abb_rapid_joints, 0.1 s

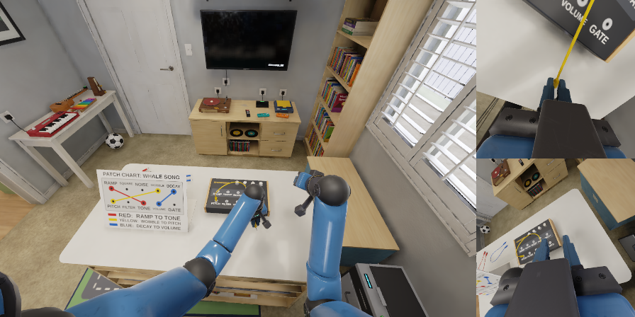R joints -2 14 134 0 -103 22, 557 -201 362, 70 2 -71, -24 -93 -27, 30. L joints -29 26 73 3 -96 50, 531 -47 94, 1 -7 -100, 36 -93 7, 11. Torso joints 792. Base. Camera 113 5 883, 73 4 -68, 6 -100 0
T_ROB_R: MoveAbsJ [-1.8,13.5,134.5,0.1,-103.4,22.3], vmax, fine, tool0;
T_ROB_R: g_MoveTo 29.5;
T_ROB_L: MoveAbsJ [-28.7,26.0,72.6,3.5,-96.1,50.4], vmax, fine, tool0;
T_ROB_L: g_MoveTo 10.8;
Set_torso [791.7];
Set_base [0.0,0.0,0.0];

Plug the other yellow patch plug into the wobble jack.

T_ROB_R: MoveAbsJ [-1.8,13.5,134.4,0.1,-103.3,22.3], vmax, fine, tool0;
T_ROB_L: MoveAbsJ [-29.7,25.6,74.6,-3.0,-91.3,48.8], vmax, fine, tool0;
T_ROB_L: g_MoveTo 0.0;
Set_base [0.0,0.1,0.0];
